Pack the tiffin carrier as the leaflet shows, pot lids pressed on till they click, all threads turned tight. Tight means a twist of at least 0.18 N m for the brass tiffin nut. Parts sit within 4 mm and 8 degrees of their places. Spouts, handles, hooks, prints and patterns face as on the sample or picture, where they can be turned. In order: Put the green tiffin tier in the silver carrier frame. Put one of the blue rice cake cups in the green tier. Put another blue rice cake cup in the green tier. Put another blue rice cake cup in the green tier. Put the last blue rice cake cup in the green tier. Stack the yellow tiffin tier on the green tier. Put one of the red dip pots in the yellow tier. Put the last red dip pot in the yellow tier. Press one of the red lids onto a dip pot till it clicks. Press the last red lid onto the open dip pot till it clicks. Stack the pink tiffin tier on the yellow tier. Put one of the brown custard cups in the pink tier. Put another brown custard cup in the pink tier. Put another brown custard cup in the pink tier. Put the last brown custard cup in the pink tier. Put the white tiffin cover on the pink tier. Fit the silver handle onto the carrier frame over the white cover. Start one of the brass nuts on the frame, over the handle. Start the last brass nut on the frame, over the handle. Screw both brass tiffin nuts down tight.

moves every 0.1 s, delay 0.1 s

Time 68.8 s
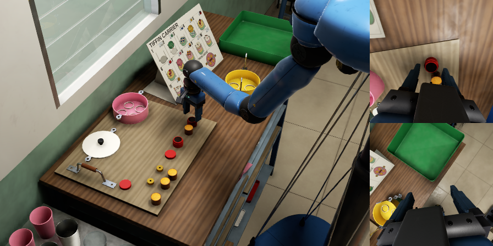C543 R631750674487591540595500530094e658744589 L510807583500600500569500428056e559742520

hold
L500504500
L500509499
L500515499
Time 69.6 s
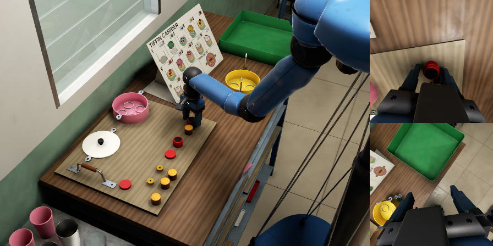C543 R630750674487591540595500530094e658744589 L510815583500600500569499428056e558742521

hold
hold
L501500500500500500482
L500500500
hold
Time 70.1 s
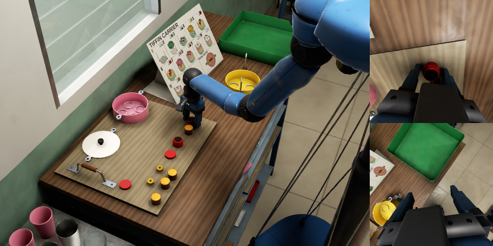C543 R631750674487591540595500530094e658744589 L510816583500600500569500428056e558742521

L500500500
hold
hold
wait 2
L500492500
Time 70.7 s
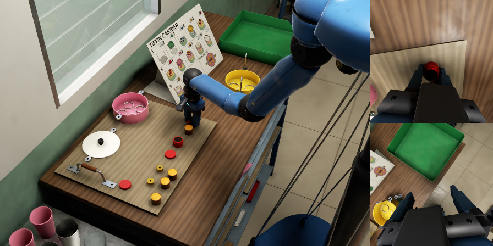C543 R631750674487591540595500530094e658744589 L510816583500600500569500428040e558742521

L502484502500501500500
L510477511500506500500
L520473521500511500500
L526473527500514500500
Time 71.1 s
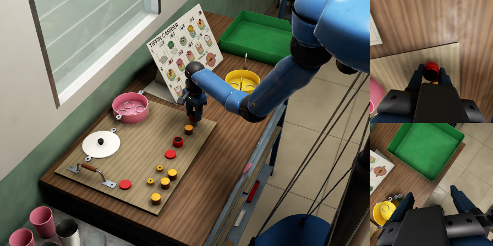C543 R630750674487591540595500530094e658744589 L513808586500600500564500423040e559742521

L528476529500517500500
L528478530500518500500
L528480530500518500500
L527480529500518500500
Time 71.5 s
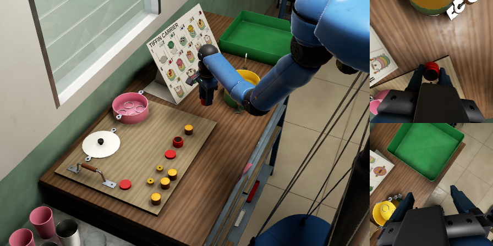C543 R631750674487591540595500530094e658744589 L526798599500600500542500409040e562740527

L527482528500518500500
L528482529500518499500
L528483530500518499500
L528485530500518500500
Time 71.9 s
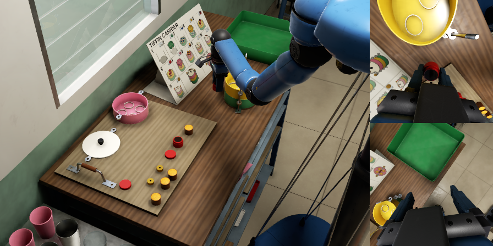C543 R630750674487591540595500530094e658744589 L537790610500600500519500402040e565736536

L528487529500518500500
L528493529501518500500
L527502528501517500500
L521519522500512500500
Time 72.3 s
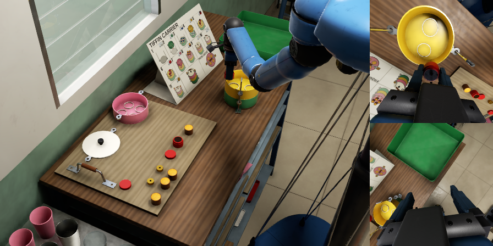C543 R631750674487591540595500530094e658744589 L550785623500600500491500400040e569730546

L514533515500507499500
L507529507
L502517502
L500509500
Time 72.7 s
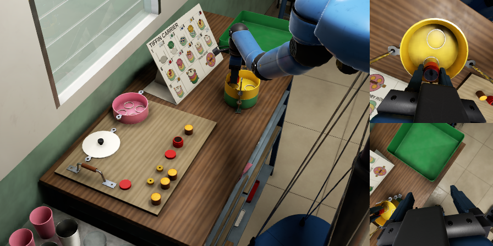C543 R631750674487591540595500530094e658744589 L557797631500600499478499402040e571723553

L499505500
L500503500
L500502500
hold
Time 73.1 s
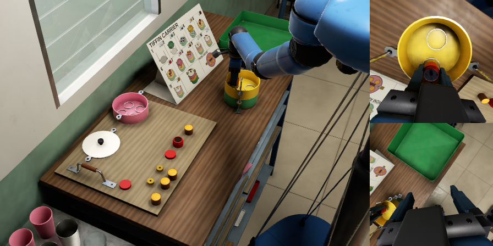C543 R631750674487591540595500530094e658744589 L557799631500600500478500402040e571723554

hold
hold
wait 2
L500503500
L500506500
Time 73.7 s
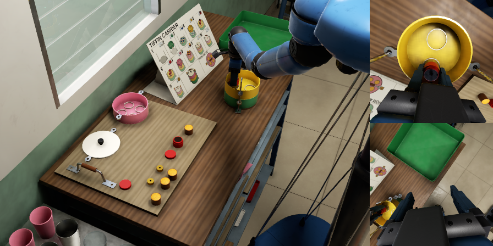C543 R631750674487591540595500530094e658744589 L557799631500600500478500402040e571723554

L500507500
L500507500
L500506500
L500505500500500501509
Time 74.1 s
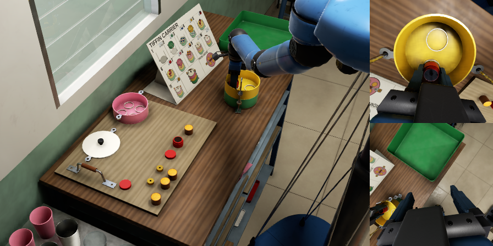C543 R631750674487591540595500530094e658744589 L557802631500600500478500402040e571721555

L500503500
hold
hold
hold
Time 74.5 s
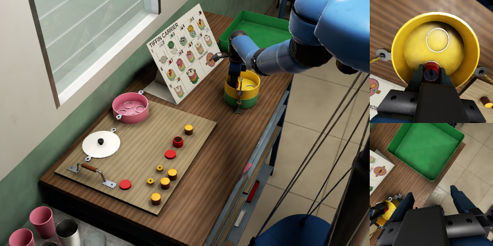C543 R631750674487591540595500530094e658744589 L557804631500600500478500402040e571720556

hold
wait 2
L500492500
L500483499
L498476497
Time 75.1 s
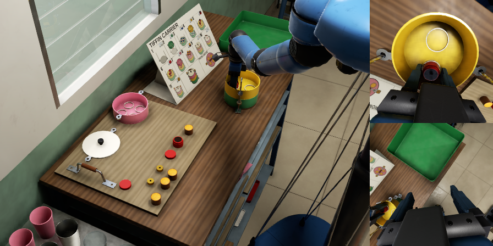C543 R631750674487591540595500530094e658744589 L557803631500600500478499402049e571721555

L495473493
L491477488500498499500
L487484482500496499500
L481491475500494498500
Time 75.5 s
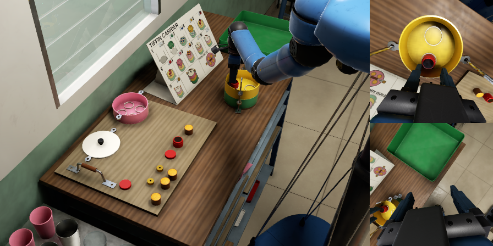C543 R631750674487591540595500530094e658744589 L554792628500600500480500402049e571727550

L475496468499492497507
L471501462499489497500
L469504459499488498500
L468506458500488497500
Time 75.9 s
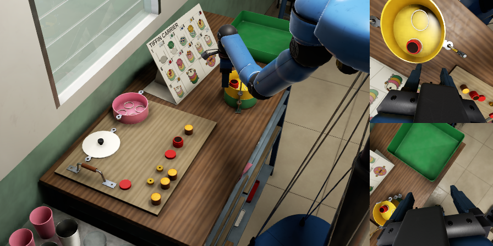C543 R631750674487591540595500530094e658744589 L544789614504600500492500400056e567735539

L468507458500488497500
L468508458500489497500
L469508459500489497500
L468509459500488498500
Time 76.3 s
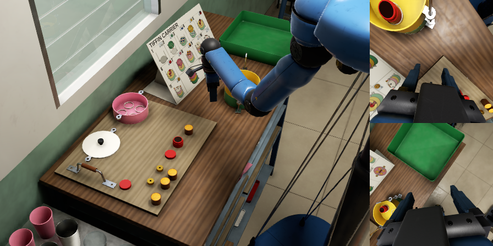C543 R631750674487591540595500530094e658744589 L529792596508600502510501401056e563741525

L468509459500488498500
L468509459500489497500
L468509458500489497500
L468510459500488498500
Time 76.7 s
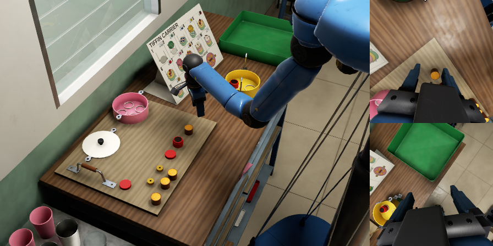C543 R631750674487591540595500530094e658744589 L514796578512599504528500404056e560744515

L469511461501488498500
L473513464501490498500
L477514470500492499500
L485513480
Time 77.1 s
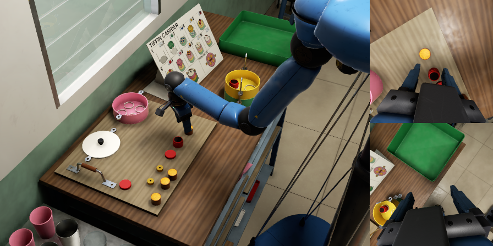C543 R631750674487591540595500530094e658744589 L501801560515599508544500410056e556745509

L491510489500499500500
L496506496
L499503499
hold
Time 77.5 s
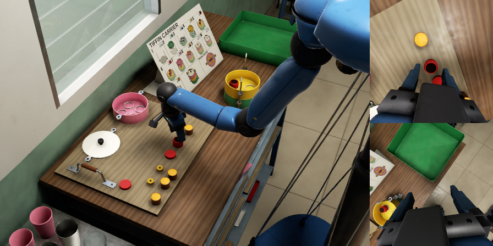C543 R630750674487591540595500530094e658744589 L496806554516598508548500412056e554745507

hold
hold
L500504500
L500509500
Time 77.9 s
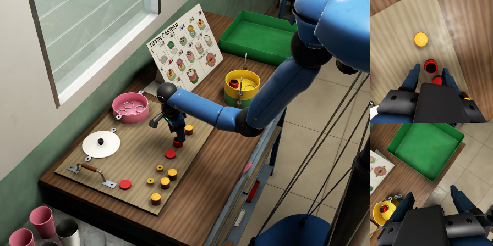C543 R631750674487591540595500530094e658744589 L496807554515598508548500412056e554745507

L500514500
L500518500
L500516499
L500510499
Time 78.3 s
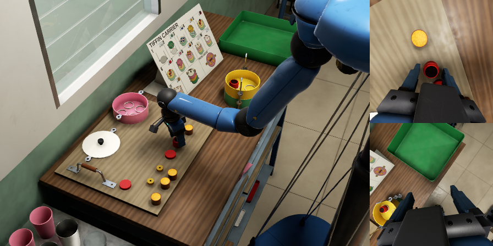C543 R631750674487591540595500530094e658744589 L496813554516598508548500412056e554744507

L500504500
hold
hold
L500500500500500500482
L500501500
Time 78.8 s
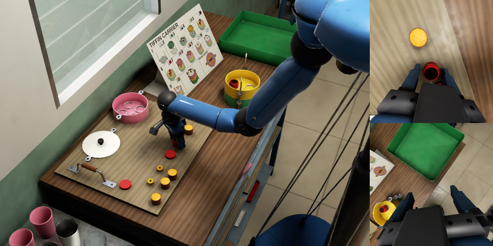C543 R631750674487591540595500530094e658744589 L496815554515598508548500412056e553744507

hold
hold
hold
hold
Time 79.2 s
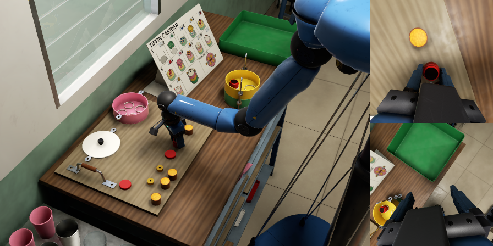C543 R631750674487591540595500530094e658744589 L496815554516598508548500412041e553744508

hold
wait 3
L500491500
L502482502
L511476514500502500500
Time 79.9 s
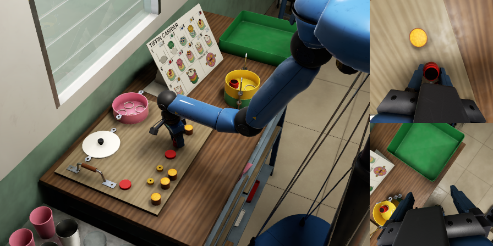C543 R630750674487591540595500530094e658744589 L496814554516598508548500412040e553744507

L521473526500505500500
L527475535500508500500
L530479539500509500500
L531482541500510500500
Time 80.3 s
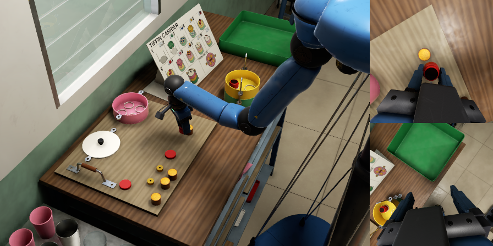C543 R630750674487591540595500530094e658744589 L502804562515599507543500410040e557745510

L532485541500511499500
L532486541500510499500
L532486541500510500500
L532486541501510500500
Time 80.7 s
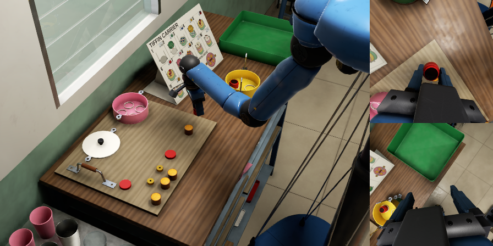C543 R631750674487591540595500530094e658744589 L518796582517599504527499404040e559743518

L533486540501511499500
L534487540500511499500
L535487539500510500500
L536488538500510500500
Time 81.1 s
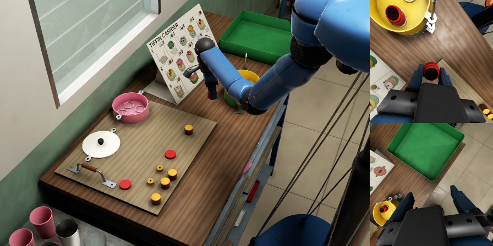C543 R631750674487591540595500530094e658744589 L533790600517598501510500401040e561739530

L538489537501510500500
L540490534501511500500
L543492530500511500500
L546498525500510499500
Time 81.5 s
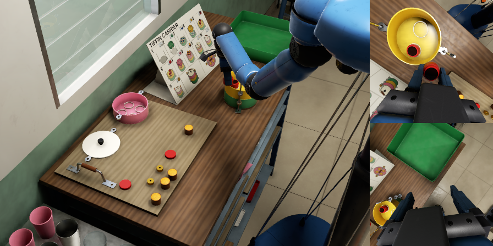C543 R630750674487591540595500530094e658744589 L551785616517599499494500400040e566733541

L547506520500510499500
L539521514501507500500
L529532509501504500500
L515528504
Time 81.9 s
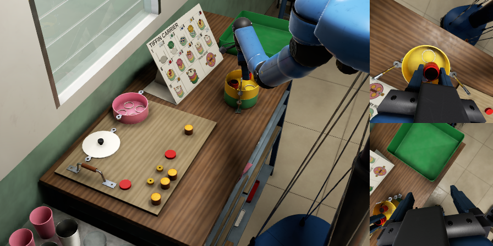C543 R631750674487591540595500530094e658744589 L570789625517599496480500402040e574728549

L504516502
L500509501
L500506500
L500503499
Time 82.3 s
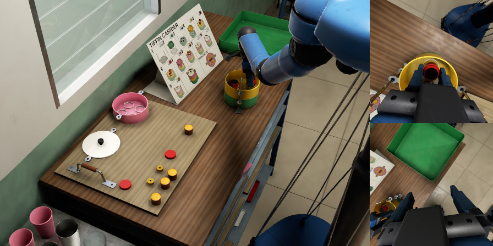C543 R631750674487591540595500530094e658744589 L575797627517598496478500402040e575727551

L500501500
L500501500
hold
hold
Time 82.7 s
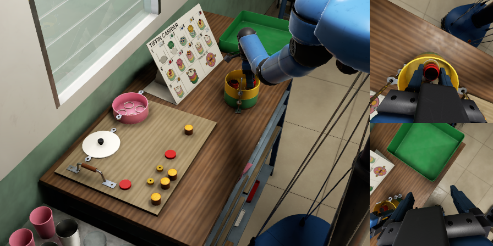C543 R631750674487591540595500530094e658744589 L575799627517598496478500402040e575727551

hold
L500503500
L500505500
L500506500
L500507500
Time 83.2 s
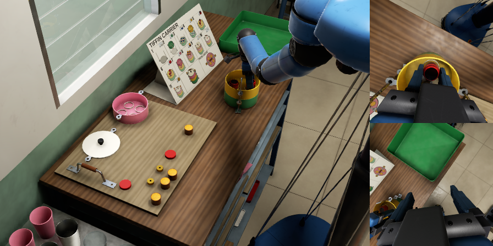C543 R631750674487591540595500530094e658744589 L575800627517598496478500402040e575726551

L500507500
L500506500500500500509
hold
L500501500
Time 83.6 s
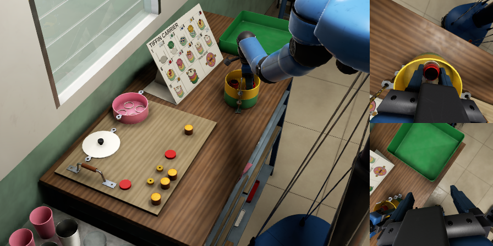C543 R631750674487591540595500530094e658744589 L575803627517598496479500402040e575725552

hold
hold
hold
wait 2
L500491500
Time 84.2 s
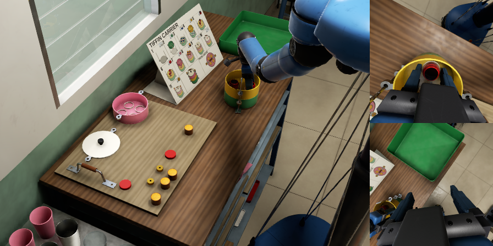C543 R631750674487591540595500530094e658744589 L575803627517598496479500402049e575725552

L497482501
L483476504
L468473505500499501500
L456478502500498501500
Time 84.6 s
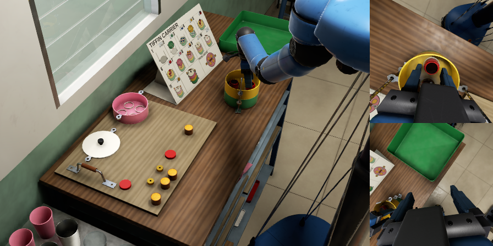C543 R631750674487591540595500530094e658744589 L572797628517599496478500402049e574725552

L451487495500498502507
L452496482500498502500
L457501470500498502500
L461504461500498503500
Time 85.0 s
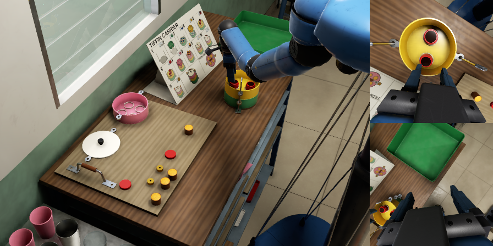C543 R630750674487591540595500530094e658744589 L551790625515599497481500402049e565725550

L464505458501497503500
L467507457500497502500
L468509457500498502500
L469510457500498503500
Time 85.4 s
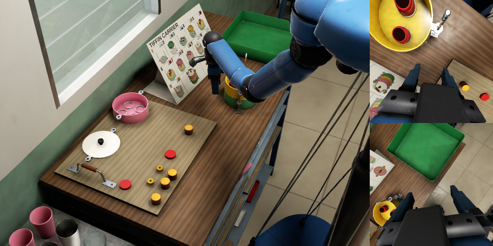C543 R631750674487591540595500530094e658744589 L534792607511599499486500401056e561735536

L470509456500498503500
L471509455500498502500
L471509454500497502500
L471510454499497502500
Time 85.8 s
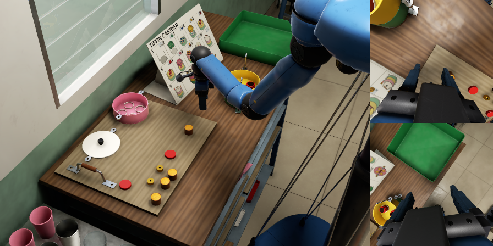C543 R630750674487591540595500530094e658744589 L522796590508600500488501401056e561742522

L471510455499498503500
L471509455500498503500
L471510455500497502500
L471511455500497502500
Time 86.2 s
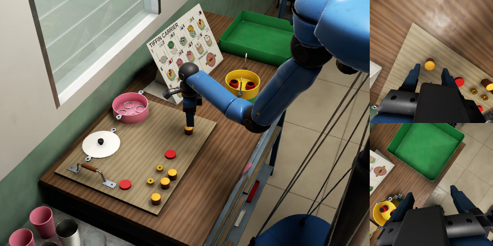C543 R631750674487591540595500530094e658744589 L507801568504600500493500400056e561746511

L471511455500498503500
L472513457499498503500
L475515461499498502500
L483515473
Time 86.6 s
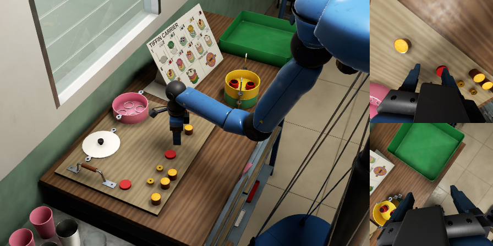C543 R631750674487591540595500530094e658744589 L494806548501600500496500400056e560747504

L491512486
L496507494
L499503498
L500501500
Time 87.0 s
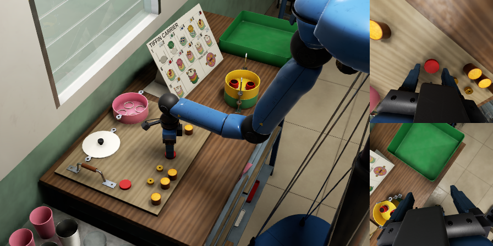C543 R630750674487591540595500530094e658744589 L488811540500600500497500400056e558747502

hold
hold
hold
L500506500
L501511500
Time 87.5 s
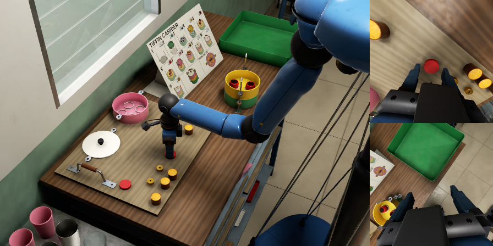C543 R631750674487591540595500530094e658744589 L488812540500600500497500400056e558747502

L500512500
L500512500500500500479
L500508500
hold
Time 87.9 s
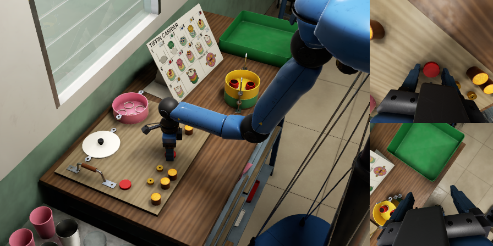C543 R631750674487591540595500530094e658744589 L488817540500600500497500400056e558747502

hold
hold
hold
hold
L500493500500500500490
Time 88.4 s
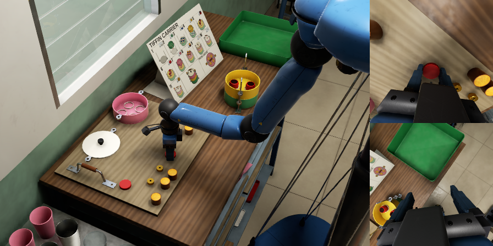C543 R631750674487591540595500530094e658744589 L488818540500600500497500400042e558747502

L502484503
L511480515
L522479529500501500500
L527481537500502500500
